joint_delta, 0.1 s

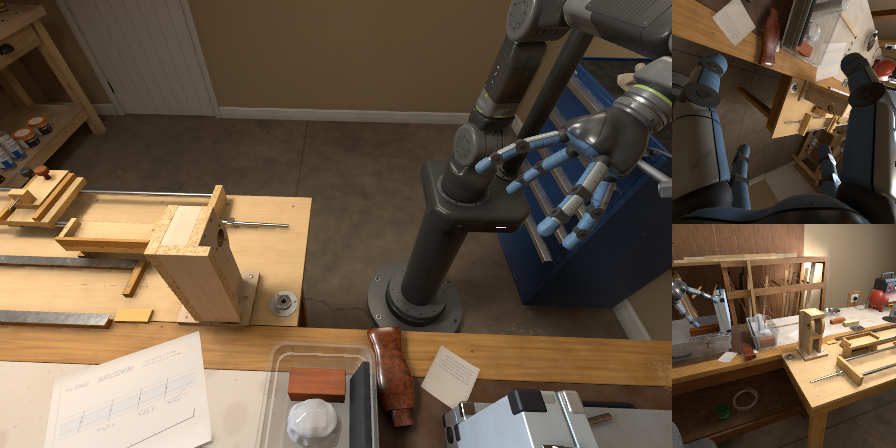R joints -14 -3 -9 87 143 -84 -64, 457 -115 1221, 24 -57 -78, -42 -79 45, 150, tips 0 -86 147, 86 0 147, 0 86 147, -86 0 147. Camera 794 -387 1560, -65 -2 -76, -3 100 1

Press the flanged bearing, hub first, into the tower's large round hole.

R550524521517481518571500
